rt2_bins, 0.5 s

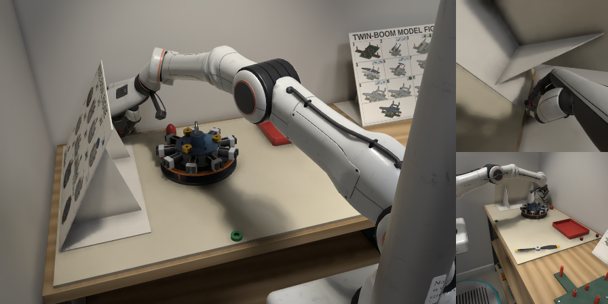R 909 357 43, 50 -6 -86, 17 99 3, 0, tips 21 62 174, 27 97 177, 5 61 94, -15 58 84, -31 58 76. Base. Camera -248 370 628, 82 -24 -52, -29 -96 -2

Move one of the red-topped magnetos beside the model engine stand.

0 118 106 166 128 129 148 255 128 129 128 127 127 128 129 130 126 128 130 126 128 129 126 128 128 128
